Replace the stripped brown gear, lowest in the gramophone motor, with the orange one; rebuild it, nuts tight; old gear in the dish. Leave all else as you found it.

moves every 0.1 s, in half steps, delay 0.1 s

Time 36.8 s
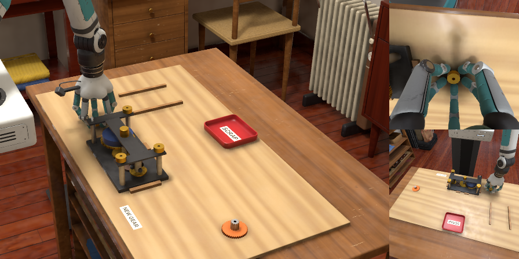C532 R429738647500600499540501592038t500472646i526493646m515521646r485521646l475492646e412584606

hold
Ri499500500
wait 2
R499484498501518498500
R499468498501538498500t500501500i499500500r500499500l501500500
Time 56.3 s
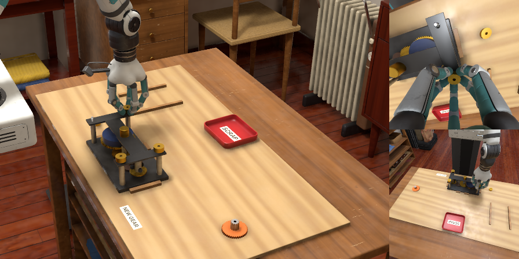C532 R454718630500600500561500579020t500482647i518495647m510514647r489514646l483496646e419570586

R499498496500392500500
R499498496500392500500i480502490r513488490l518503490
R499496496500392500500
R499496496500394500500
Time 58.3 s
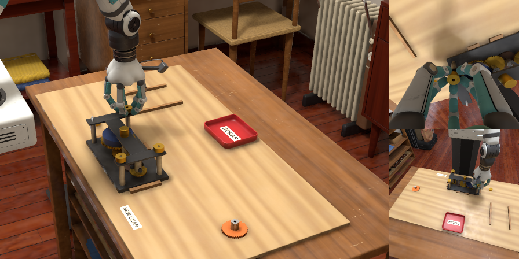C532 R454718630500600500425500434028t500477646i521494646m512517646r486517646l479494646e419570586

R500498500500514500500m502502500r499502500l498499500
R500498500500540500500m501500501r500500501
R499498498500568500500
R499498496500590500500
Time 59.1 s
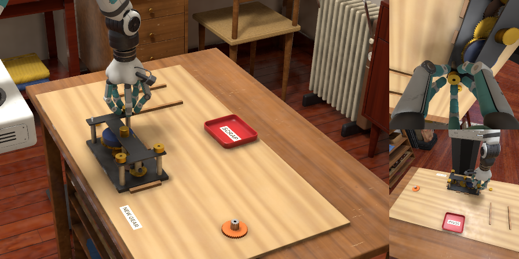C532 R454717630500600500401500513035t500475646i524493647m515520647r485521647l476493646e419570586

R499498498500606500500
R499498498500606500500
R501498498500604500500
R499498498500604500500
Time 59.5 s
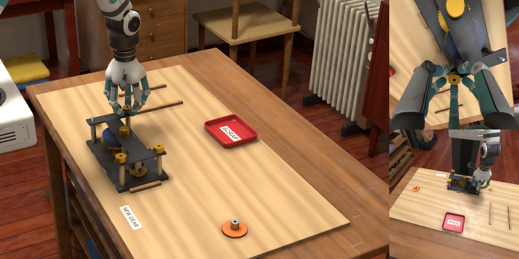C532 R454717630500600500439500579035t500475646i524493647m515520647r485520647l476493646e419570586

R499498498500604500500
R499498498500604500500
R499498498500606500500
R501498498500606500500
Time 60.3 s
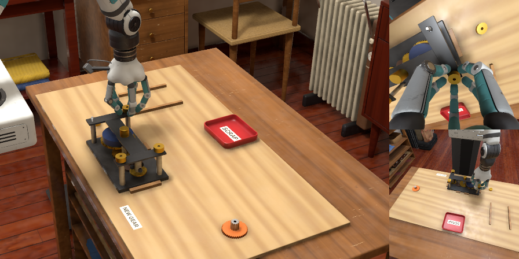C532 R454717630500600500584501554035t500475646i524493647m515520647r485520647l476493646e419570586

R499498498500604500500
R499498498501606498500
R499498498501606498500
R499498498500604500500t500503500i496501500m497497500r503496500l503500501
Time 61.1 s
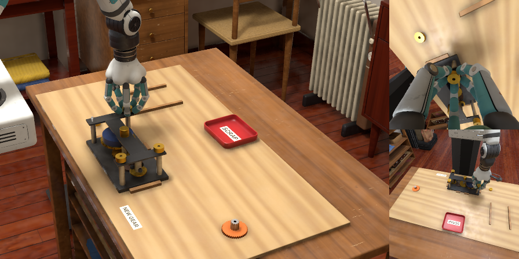C532 R454717630500600500565500424026t500479647i520493647m512517647r488517647l479493647e419570586

R499498498500526500500t500501500m499498500r500499500
R499498498500492500500t500508495i488504493m493491493r506490493l511503493
R501500498501460498500t500517489i476508484m485482484r513481484l522506484
R501500498502434499500t500519489i474509483m484479483r515479483l524507483
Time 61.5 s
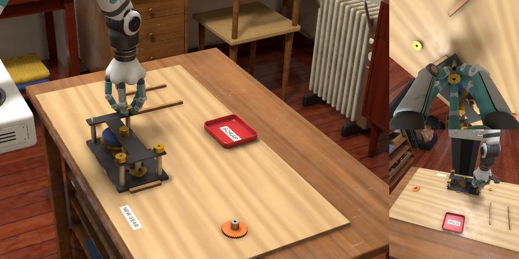C532 R454717630499600500547500411022t500480647i519494647m511515647r490515647l482494648e419570586

R499496498502412501500t500516490i477506486m487482486r514483486l521507486
R499496498500400500500t500517490i476505485m487481485r516482485l522507485
R499496498500396500500t500519489i473506483m485479483r518480483l525508483
R499496498500396500500t500522486i470507479m483476479r520477479l529509479
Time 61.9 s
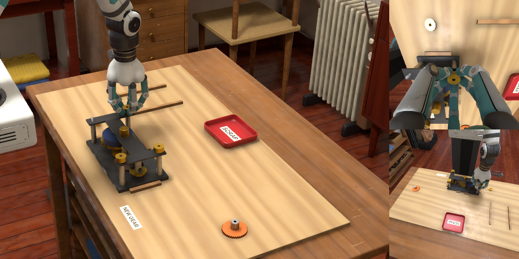C532 R454718630500600500593500462019t500482646i518495646m510514646r489513646l483495646e419570586

R499496496500396500500m482476479r520477478l529508479
R499496496500396500500
R499496496500396500500
R499496496500396500500
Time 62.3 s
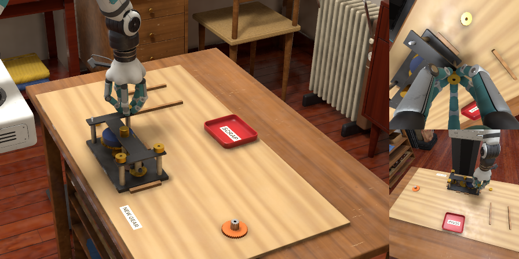C532 R454718630500600500593500538019t500482646i518495646m510514646r490513646l483495646e419570586

R499496496500396500500
R499496496500396500500
R499496496500394500500
R499496496498394499500
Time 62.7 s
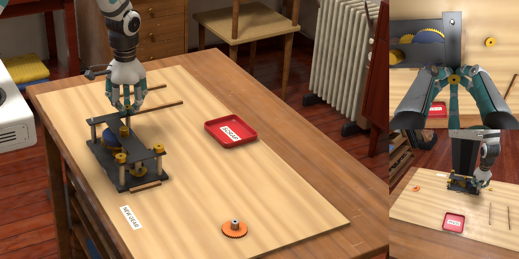C532 R454718630500600500540500592019t500482646i518496646m510514646r490513646l483495646e419570586

R499496496498396499500i469506478m481476478l529507479
R499496496500396500500
R500496494500396500500
R500496494500396500500
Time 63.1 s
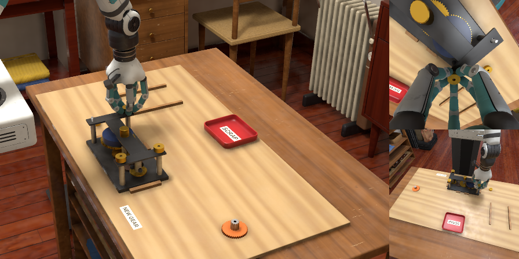C532 R454718630500600500464500593019t500482646i517496646m510514646r490513646l483495646e419570586

R500496494500396500500i469505479r521478478
R502496494500396500500
R501496496500396500500
R501496496500396500500
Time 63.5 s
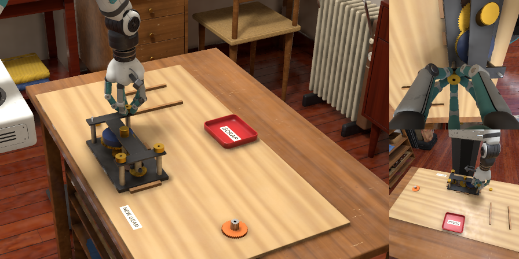C532 R454717630500600500409500541019t500482646i517495646m510514646r490514646l483495646e419570586

R501496496500396500500
R501496496500396500500
R501496496500400500500l529505479
R501494496500416500500
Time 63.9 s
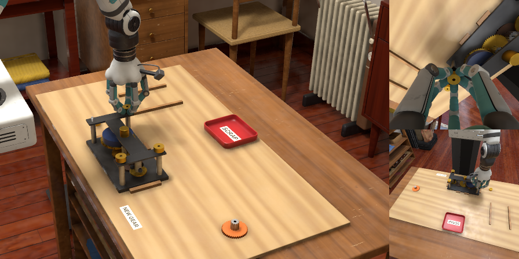C532 R454717630500600500406500466019t500482646i517495646m510514646r490513646l483495646e419570586

R501494496502440501500
R501496496502470501500
R501496498501490498500
hold
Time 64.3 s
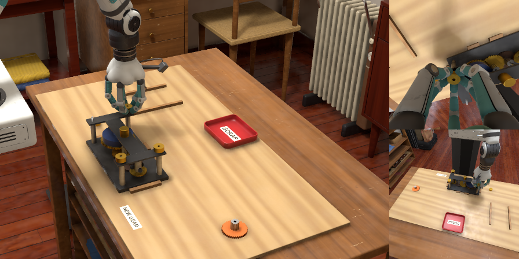C532 R454717630499600500424500435019t500482646i517495646m510513646r490513646l483495646e419569585

hold
R501486498t500517490i475503485m484482485r518484485l523503486
R501474498500504500500t500518490i474503484m484481484l524503485
R498466501500522500500t500520488i471504481m482479481r520481482l527504482
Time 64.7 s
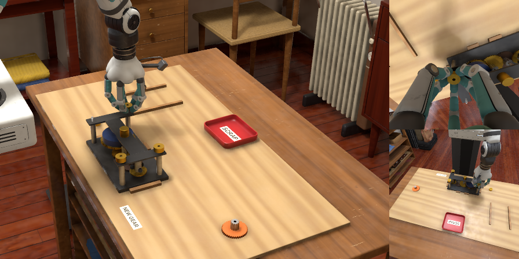C532 R454715630500600500425500434019t500482646i517495646m510514646r490513646l483495646e418569585

R494468507500542500500t500519489i473504483m483481483r519482484l525504484
R488480521500566500500t500516490i477503486m485484486r516486487l521502487
R481496536500582500500t500519489i474504484m483482484r518484485l524503485
R477508545500590500500t500521487i471505481m481479481r519481482l527504482
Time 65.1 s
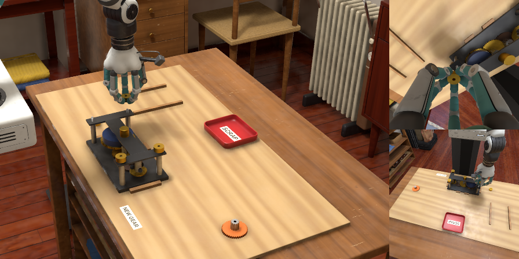C532 R452710633500600500406500466019t500481646i518494646m510513646r491513646l483494646e416566583

R474516547500592500500t500523485i469506478m480477478r521479479l530505479
R474518547500592500500
R474520547502592501500l529505480
R476522547502592501500
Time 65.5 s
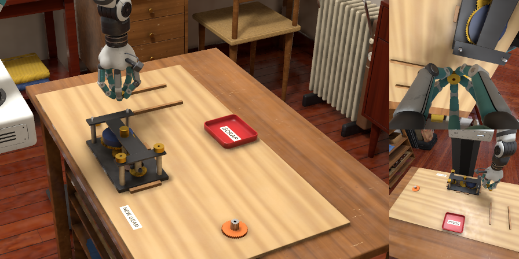C532 R447714644500600499406500533019t500481646i517494646m510513646r491513645l483494646e414570590

R477524545500594500500
R477526545500596500500
R477530545501598498500
R477532543502598499500
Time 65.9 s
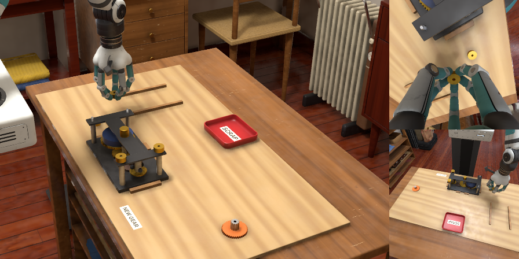C532 R442720655500600499449501586019t500482646i517494646m510513646r491513645l483494646e413576598

R477534543502596501500
R478540541502596501500
R479546538500588500500
R485548525500560500500m480478479r521479480l530504480
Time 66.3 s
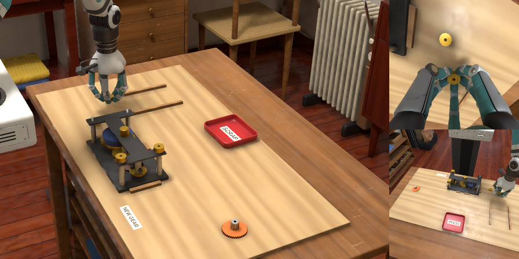C532 R437729664500600499518501598019t500482646i517494646m510513646r491513645l483494646e412584606

R492542512502530501500
R498528501t501522487i469505479r520480481l529503481
R501514498501504498500t500514493i480503489m487487489r513487490l518502490
R499506498t500503498i495501498m497497498r503497498l505501498
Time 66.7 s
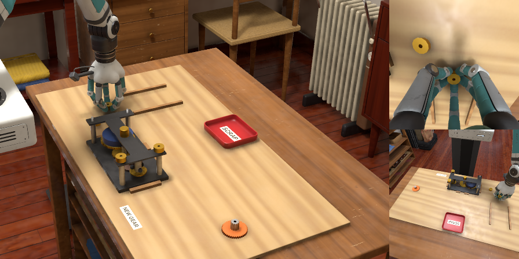C532 R436737667500600500538501592019t500481646i517494646m510513646r491513646l483494646e413592611

Rt500500499i501500500m500501500r500501500l500501500
R501498498502498501500t500500499l500500499
Rt500500499m500500499r500501499l500500499
Rt500499499i500499499m500500499l500499499
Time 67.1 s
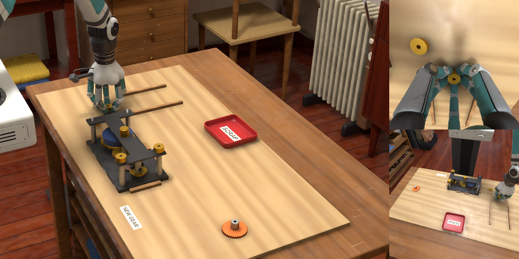C532 R436738667500600500538500592023t500479646i520494647m512515646r489515646l481494646e413593612

R499496498t500497500i503499500m502502500r499503500l497498500
Rt500492500i507497499m505507500r495508500l493497500
Ri507497500l492497501
Rt500496500i505498500l495499500
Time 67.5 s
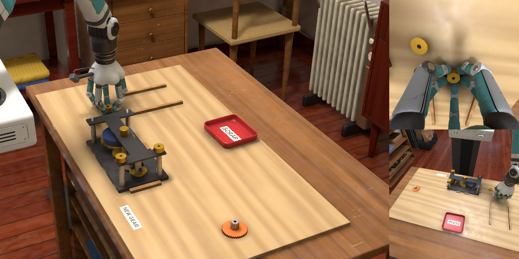C532 R436738667500600500538500592029t500476646i522493646m513517646r488517646l478493646e413593611

Rm501503501r498502501
hold
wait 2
R499482498500520500500l500500501
R499462496500544500500i499501500m499499500r500499500
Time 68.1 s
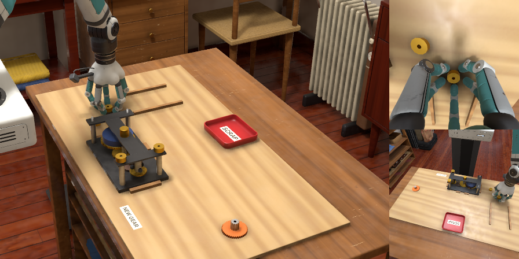C532 R436738667500600500538500592040t500472646i527491646m516523647r484523647l474492646e413593611

R502444492500570500500t500502499i496501499m497496498r502496498l503501499
R506434485500590500500t500507497i489504495m493490495r507490495l511503495
R517430463500600500500t500499501i500500501m500499500r501500500l501500500
R528432439500602500500t500503499i495502498m497495498r503496498l506502498
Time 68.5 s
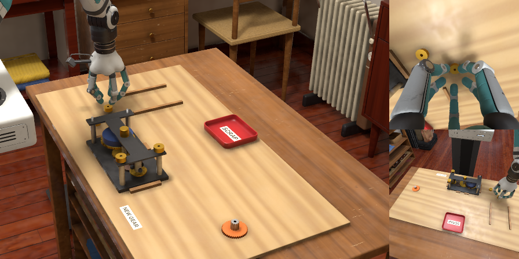C532 R436729666500600500571500571036t500473646i525492646m515521646r485521646l475492646e411585607

R538442419500602500500t500497502i505498503m504505503r496505503l495498503
R542454410500602500500
R545464407500602500500m503505502
R546468405500602500500
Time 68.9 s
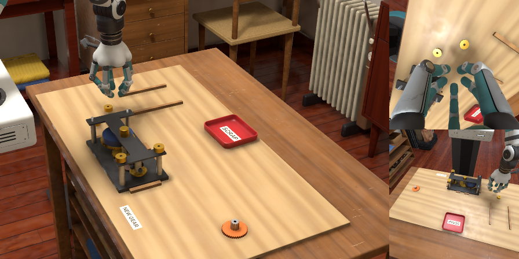C532 R444715650500600500600500493034t500474646i523492646m514519646r485520646l477492646e413573594

R547474403498602499500i501500500l499500500
R547478401498600499500
R547482401500600500500
R547486401500602500500
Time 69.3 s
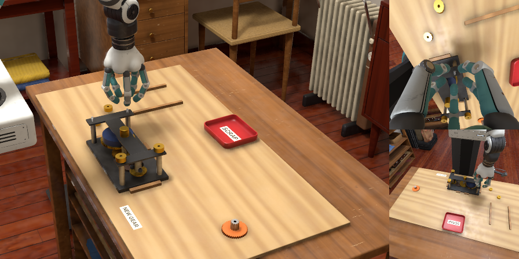C532 R455710630500600500568500426038t500473647i525492647m516522647r484521647l475492647e416566582

R548490399498602499500
R548492399498602499500
R547494401498602499500
R547496401498600499500
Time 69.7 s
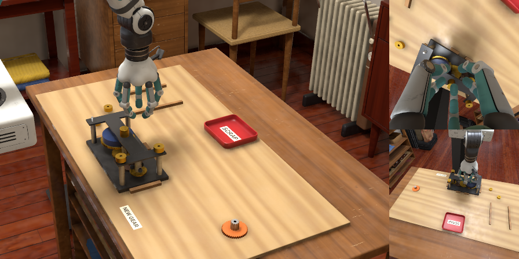C532 R465708609500600501498501400038t500473647i525492647m516522647r484521647l475492647e420562570

R547502403498598499500
R544506411500592500500
R532512432500570500500
R519514456498544499500
